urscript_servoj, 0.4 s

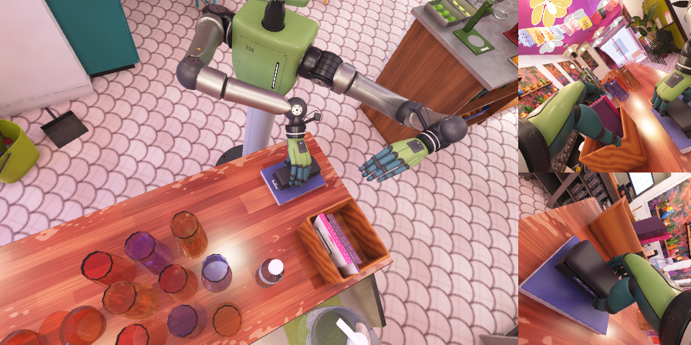R joints 103 -14 -93 92 -125 71 -125, 425 281 51, 35 -8 -93, 56 82 14, 63, tips 15 12 124, 21 94 126, 4 85 125, -13 86 122, -27 88 109. L joints -31 76 74 100 124 -72 -30, 411 475 247, 46 -34 -82, -65 50 -57, 94, tips 15 8 124, 21 -101 125, 4 -101 125, -12 -102 122, -28 -101 104. Camera 907 285 923, -44 -11 -89, -43 89 11
servoj([1.8003, -0.2499, -1.6201, 1.5992, -2.1902, 1.2386, -2.1826]) # right
rq_move(87) # right
set_thumb([0.015, 0.012, 0.124]) # right
set_index([0.021, 0.094, 0.126]) # right
set_middle([0.004, 0.085, 0.125]) # right
set_ring([-0.013, 0.086, 0.122]) # right
set_little([-0.027, 0.088, 0.109]) # right
servoj([-0.5331, 1.3334, 1.2847, 1.7518, 2.1717, -1.2541, -0.5278]) # left
rq_move(5) # left
set_thumb([0.015, 0.008, 0.124]) # left
set_index([0.021, -0.101, 0.125]) # left
set_middle([0.004, -0.101, 0.125]) # left
set_ring([-0.012, -0.102, 0.122]) # left
set_little([-0.028, -0.101, 0.104]) # left

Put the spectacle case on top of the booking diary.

servoj([1.7904, -0.2500, -1.6233, 1.6009, -2.2001, 1.2378, -2.1794]) # right
rq_move(127) # right
set_thumb([0.015, 0.041, 0.119]) # right
set_index([0.020, 0.082, 0.127]) # right
set_middle([0.004, 0.072, 0.123]) # right
set_ring([-0.013, 0.084, 0.122]) # right
rq_move(4) # left
set_thumb([0.015, 0.008, 0.125]) # left
set_middle([0.004, -0.101, 0.126]) # left
